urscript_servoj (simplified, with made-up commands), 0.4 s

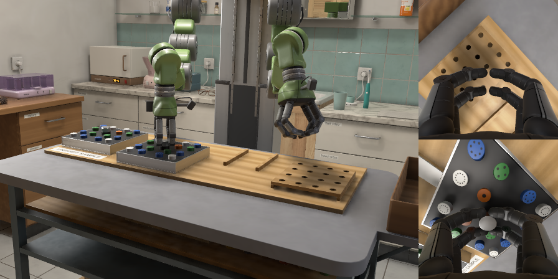R joints -24 29 16 66 123 144 109, 560 20 55, 0 0 -100, 78 63 0, 3, tips 19 -10 129, 18 9 130, -18 9 130, -18 -8 130. L joints 22 -5 55 74 125 129 -116, 531 420 127, 27 27 -93, 72 -70 0, 2, tips 18 9 130, 18 -9 130, -18 -10 131, -18 9 131. Torso joints 706. Base. Camera 1613 719 390, -86 -45 -24, -47 88 3
right: servoj([-0.4265, 0.5002, 0.2843, 1.1588, 2.1459, 2.5134, 1.8949])
right: rq_move(249)
right: set_thumb([0.019, -0.010, 0.129])
right: set_index([0.018, 0.009, 0.130])
right: set_middle([-0.018, 0.009, 0.130])
right: set_ring([-0.018, -0.008, 0.130])
left: servoj([0.3844, -0.0889, 0.9533, 1.2951, 2.1783, 2.2519, -2.0271])
left: rq_move(250)
left: set_thumb([0.018, 0.009, 0.130])
left: set_index([0.018, -0.009, 0.130])
left: set_middle([-0.018, -0.010, 0.131])
left: set_ring([-0.018, 0.009, 0.131])
set_torso([0.706])
set_base([0.000, 0.000, 0.0000])

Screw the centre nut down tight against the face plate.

right: servoj([-0.4284, 0.5096, 0.2689, 1.1704, 2.1312, 2.5308, 2.0377])
right: rq_move(255)
right: set_thumb([0.019, -0.007, 0.127])
right: set_index([0.018, 0.004, 0.127])
right: set_middle([-0.018, 0.004, 0.127])
right: set_ring([-0.018, -0.004, 0.127])
left: servoj([0.3850, -0.0902, 0.9535, 1.2965, 2.1790, 2.2516, -2.0273])
set_base([0.000, 0.000, 0.0001])
